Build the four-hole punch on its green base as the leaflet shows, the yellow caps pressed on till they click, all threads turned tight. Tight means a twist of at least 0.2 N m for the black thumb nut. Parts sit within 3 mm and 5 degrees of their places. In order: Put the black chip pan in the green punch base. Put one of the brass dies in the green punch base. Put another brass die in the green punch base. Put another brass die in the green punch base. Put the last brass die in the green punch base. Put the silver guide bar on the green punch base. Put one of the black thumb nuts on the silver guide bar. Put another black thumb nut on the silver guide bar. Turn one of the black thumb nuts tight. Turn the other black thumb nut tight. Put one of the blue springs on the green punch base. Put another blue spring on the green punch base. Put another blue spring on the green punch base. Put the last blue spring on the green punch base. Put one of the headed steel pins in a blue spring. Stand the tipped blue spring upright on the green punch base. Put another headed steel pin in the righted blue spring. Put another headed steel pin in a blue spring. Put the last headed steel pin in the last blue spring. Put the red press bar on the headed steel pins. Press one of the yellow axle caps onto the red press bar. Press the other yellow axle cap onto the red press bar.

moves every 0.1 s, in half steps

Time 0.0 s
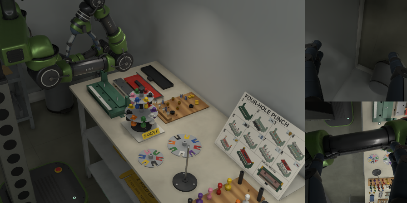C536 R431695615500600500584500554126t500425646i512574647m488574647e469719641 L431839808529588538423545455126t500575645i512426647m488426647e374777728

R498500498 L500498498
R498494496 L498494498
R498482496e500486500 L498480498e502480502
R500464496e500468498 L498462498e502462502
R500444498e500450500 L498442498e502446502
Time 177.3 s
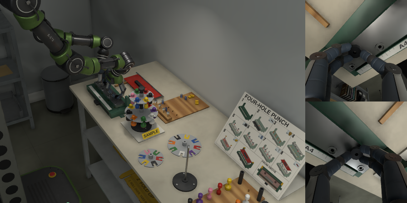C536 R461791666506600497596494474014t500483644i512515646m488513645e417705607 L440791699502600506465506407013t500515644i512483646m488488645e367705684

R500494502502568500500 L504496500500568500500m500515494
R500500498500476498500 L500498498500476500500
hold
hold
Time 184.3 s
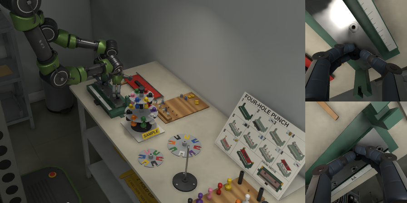C536 R463790667500600495489495401005t500490642i512507644m488518647e402713592 L439791699506600499402506520013t500516644i512488645m488483646e375701679

Rt500512495m500484494
R492506497498502500500t500511496i500493497m500485495
R488510495498510502500t500510496i500494497 L502496502500510500500
R486512495496518502500t500509497i500495497m500486495 L502496502500516500500
R484512495498518502500t500505499i500498499m500489497 L502496502500516500500
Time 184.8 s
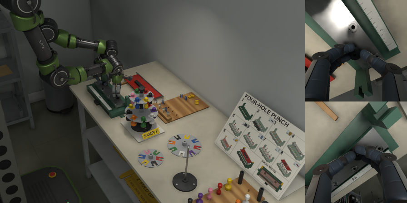C536 R463790667500600494486494401005t500490642i512507644m488518647e402713592 L440791699506600499403506522013t500516644i512488645m488483646e375701679

Rt500501501i500501500m500492498 L500496502500512498500
Rt500498502i500503501m500493498 L500496500
hold
hold
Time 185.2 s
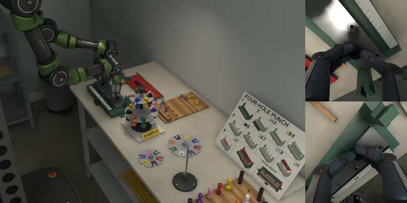C536 R463790667500600495481495402005t500491642i512506644m488520647e401713592 L440791699506600498404506527013t500516644i512488645m488483646e374702679

hold
R481516494496514504500
R477520492497524506500
R477520492497524506500
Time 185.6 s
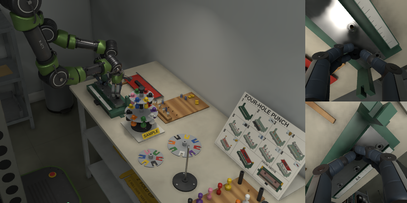C536 R463790667499600494475494403005t500491642i512506644m488520647e401713592 L440791699506600498404506527013t500516644i512488645m488483646e374702679

hold
hold
hold
hold
L500496500500500500500t500482492i500511496m500517493
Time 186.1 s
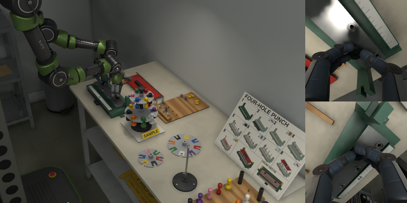C536 R463790667499600494471494404005t500490642i512506644m488520647e400713592 L440791699506600498404506527013t500516644i512488645m488484646e374702679

Lt500494498i500504499m500506498
L500496500500498500500t500501500i500499500m500499500
L500496500500496500500t500502500i500498500m500498500
L500498500500486498500t500502500i500497500m500497500
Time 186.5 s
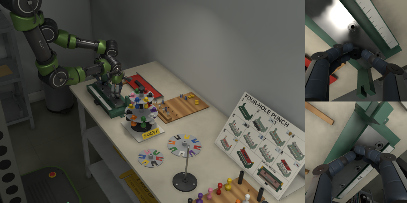C536 R463790666499600494471494404005t500490642i512506644m488520647e400713592 L440791699506600499403506526018t500519645i512486646m488482646e375702679

L498498500500480498500t500503500i500496500m500496500
L498498500500480500500t500505500i500492500m500495500
L496498500t500506501i500492501
L496498500500494500500t500504501
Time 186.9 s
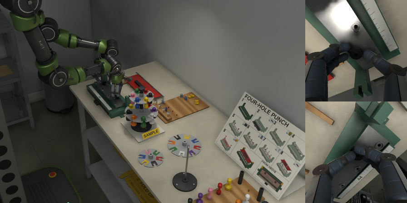C536 R463790666499600494471494404005t500490642i512506644m488520647e400713592 L440791699506600499402506517028t500524645i512480646m488477646e376701680

Lt500501501
hold
Li500499500
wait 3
L496498502
hold
hold
Lt500494499i500508500m500507500
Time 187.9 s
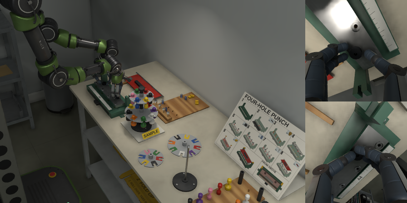C536 R463790666499600494471494404005t500490642i512506644m488520647e400713592 L440791699506600499401506516032t500525646i512476646m488476646e375701680

Lt500494499i500510500m500510500
Lt500495500i500505500
L496498500500502500500t500496500i500505500m500504500
Lt500497499i500503499m500502499
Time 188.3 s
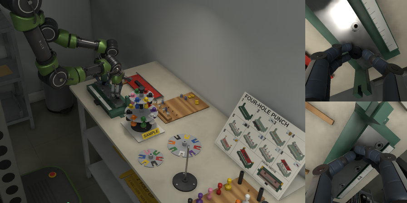C536 R463790666499600494471494404005t500490642i512506644m488520647e400713592 L440791699506600499402506516019t500520646i512484647m488483647e375701680

Lt500488495i500509496m500508496
Lt500481491i500514494m500515494
L496498500500504500500t500483492
L496496500500512498500t500484493i500512496
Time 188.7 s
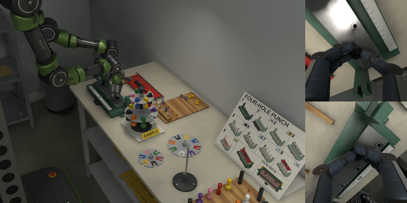C536 R463790666499600494471494404005t500490642i512506644m488520647e400713591 L440791699506600499402506517015t500517644i512487645m488484646e375701680

L496496500500520498500t500482492i500514495m500517493
L496496500500518500500t500479491i500516494m500519493
R475520494 Lt500484494i500511496m500514495
Lt500483493i500512495m500515494
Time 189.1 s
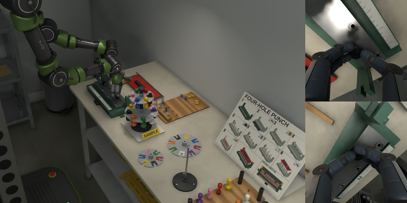C536 R463790666499600494471494404005t500490642i512506644m488520647e400713591 L440791700506600499404506526014t500517644i512487646m488485646e374702679

Lt500481491i500514494m500517493
Lt500478490i500516493m500519492
Lt500477489i500517493m500520491
L496496500500502500500
L496496500500512500500
L496496500500524500500
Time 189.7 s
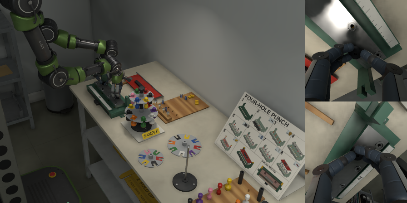C536 R463790667499600494471494404005t500490642i512506644m488520647e400713591 L440791700506600499404506529014t500517644i512487646m488485646e374702679

L496498500500534500500
L496498500500538500500
L496498500500530500500
hold
